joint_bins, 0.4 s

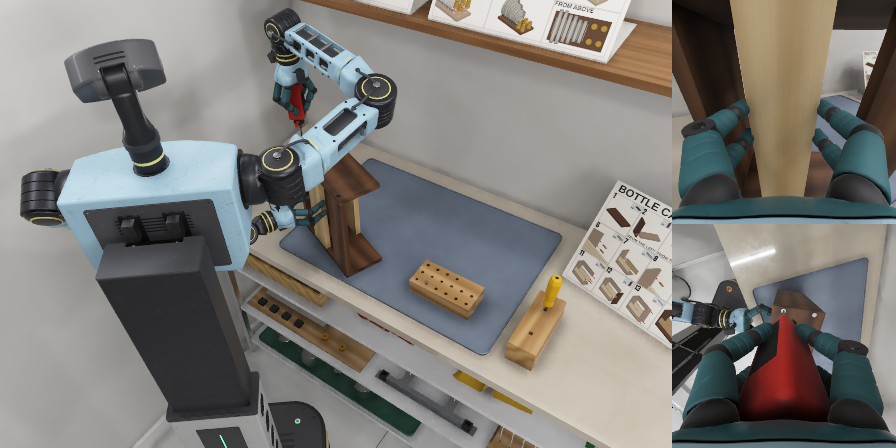R joints 99 54 -81 99 -83 106 -80, 475 -255 448, 0 -2 -100, 59 -81 2, 20, tips 20 -17 129, 19 19 129, -19 15 129, -19 -16 129. L joints 31 -5 -91 61 70 26 56, 386 -275 190, 46 -89 0, -89 -46 0, 62, tips 19 38 130, 19 -40 131, -19 -40 131, -19 38 131. Torso joints 925. Base. Camera -820 -357 1291, 71 2 -71, -5 -100 -8

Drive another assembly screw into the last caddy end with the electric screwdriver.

128 127 128 126 128 128 147 10 128 128 128 128 128 128 128 128 128 128 128 128 129 126 127 125 127 128 130 109 128 128 128 128 128 128 128 128 128 128 128 128 128 128 128 128
